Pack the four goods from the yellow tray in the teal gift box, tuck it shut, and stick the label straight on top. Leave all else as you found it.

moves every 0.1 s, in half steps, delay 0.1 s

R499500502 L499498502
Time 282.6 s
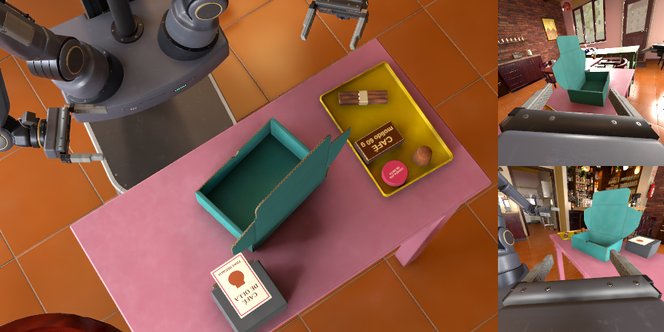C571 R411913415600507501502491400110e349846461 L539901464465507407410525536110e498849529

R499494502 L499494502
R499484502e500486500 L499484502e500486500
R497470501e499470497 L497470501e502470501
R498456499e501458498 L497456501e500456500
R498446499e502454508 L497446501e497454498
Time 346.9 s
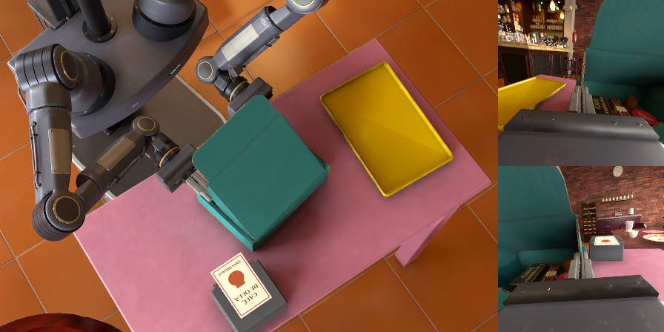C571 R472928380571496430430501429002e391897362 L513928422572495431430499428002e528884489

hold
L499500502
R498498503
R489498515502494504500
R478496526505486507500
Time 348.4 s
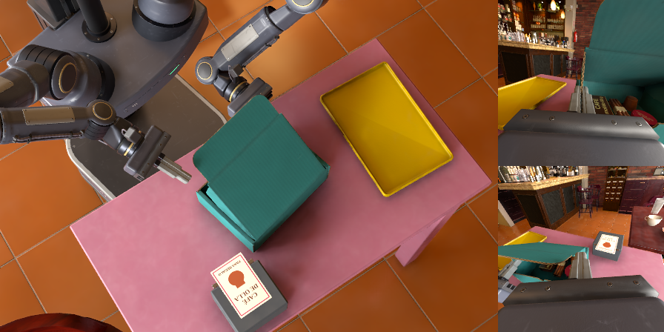C571 R464896384580540455452497412000e352831397 L513928422572495431431499428002e528884489

R562462560515490522500e558434571
R562480564514490520500e555484502
R566494569513490521500e567512453
R571500576513490526500e589524436
R568508582513490526500e600532436
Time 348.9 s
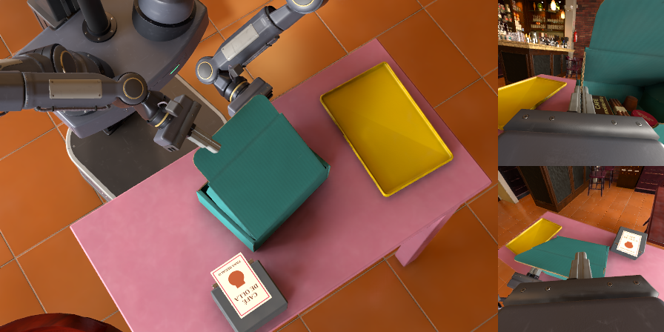C571 R481891400573560468461499408000e369825398 L514928422572495431431499428002e528884489

R557516580512490523500
R535522562509492517500
R511522537
R492524518
R484530516
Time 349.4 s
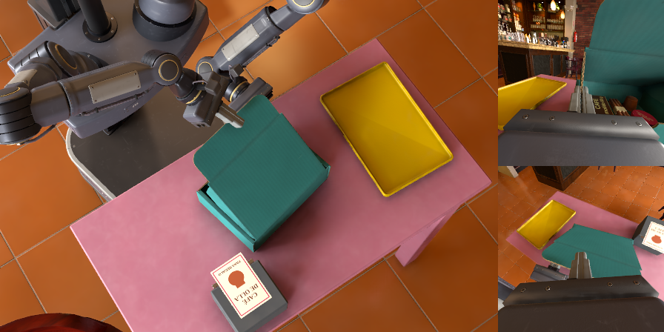C571 R489896413567570475465500406000e385830392 L514928422572495431431499428002e528884489

R484536516499500497500
R487540514499500495500
R490544508499500495500
R493548505499500495500
R499548497497500494500
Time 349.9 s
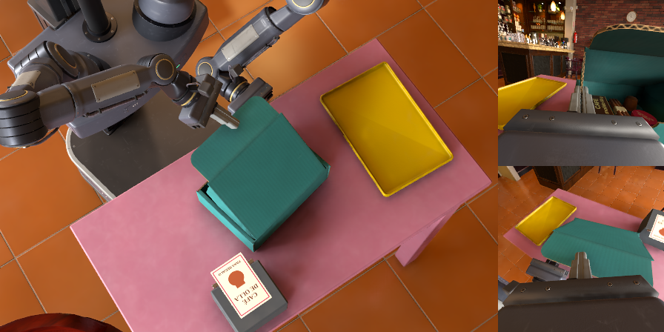C571 R486906415570567474465500406000e389832390 L514928423572495431431499428002e528884489

R505546491495500488500e535542465
R508542486492500482500e537552457
R509534484491500476500
R510524487490500473500
R506518490493502477500
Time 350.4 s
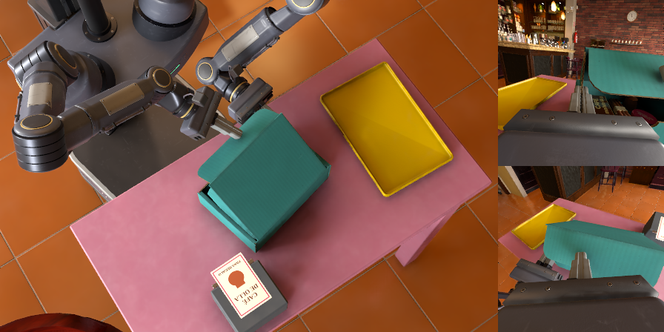C571 R489915413580552471466499406000e397844380 L514928422573495431431499427002e528884489

R504510493496502484500
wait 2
L497498501
hold
L497498501499502502514
R498502499500500500500
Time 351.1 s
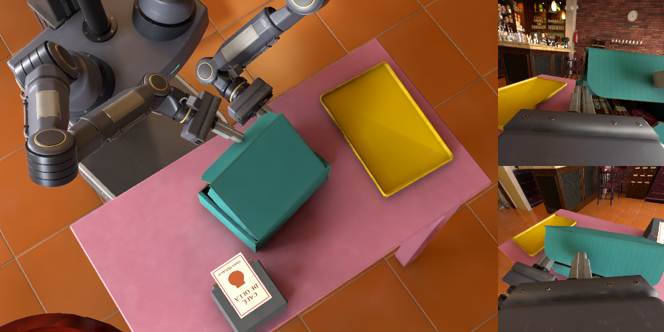C571 R489916412584545469465500406000e400849378 L514928422573495431431499427002e528884489

hold
hold
R500500500
hold
L493500508500504500500
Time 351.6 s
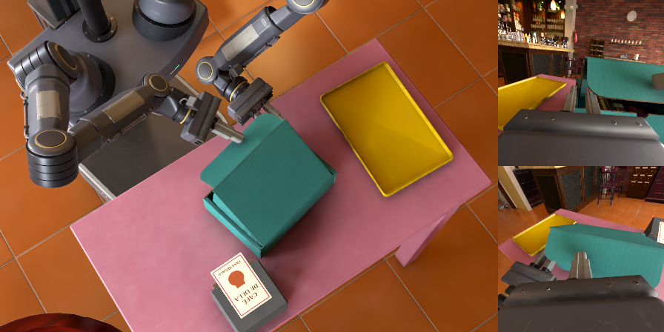C571 R489917412584545469465500406000e400849377 L514928422572495431431498428016e528884489

L480500518500510500500
L475498534503516502500
L480494546506522506500
L508490549512518512500
L546488548518508517500
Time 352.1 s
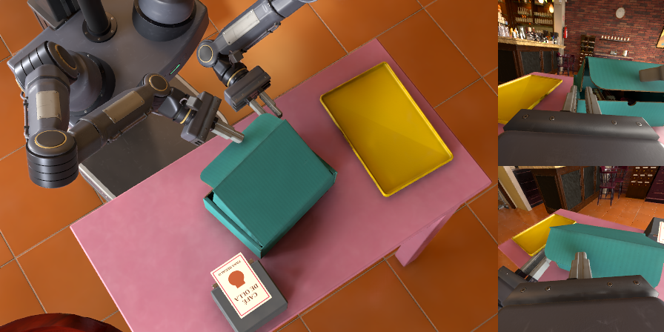C571 R489917412584545469465500406000e400849377 L511927431562502422422498438016e530876499

L570478539525500521500
L575468526528498523500
L566456506530496524540
L557442489529496526540e383348557
L547434474529496526540
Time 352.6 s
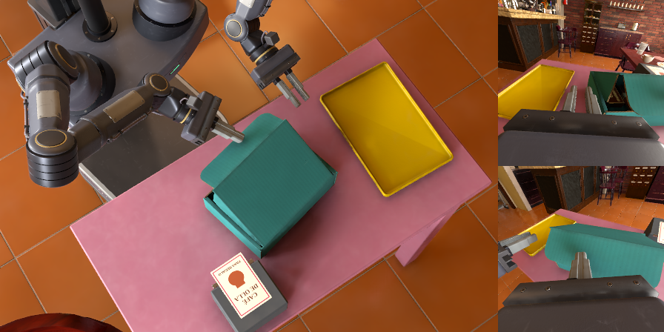C571 R489917412584545469465500406000e400850377 L528918435560532427423497436016e512839523

L541436466530498524540
L528450461525498524540
L520468458522498522540
L512484460521498519529e461474456
L510496459519498518500e471482443
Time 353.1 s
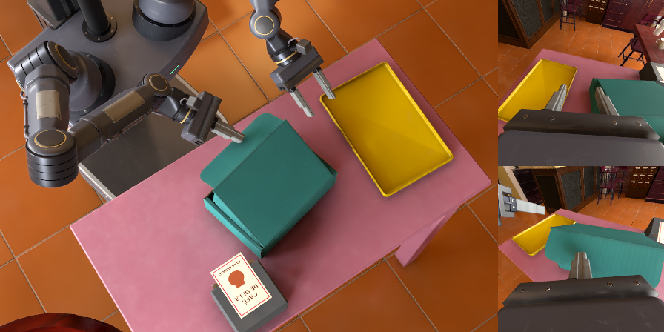C571 R489917412584545469465500406000e400850377 L536907425553558438425497434060e493823520

L504504454518498517500e490496441
L502516450520498517500e517514443
L498530441524498519500e546536441
L494546427526498522500
L489556419527496525500
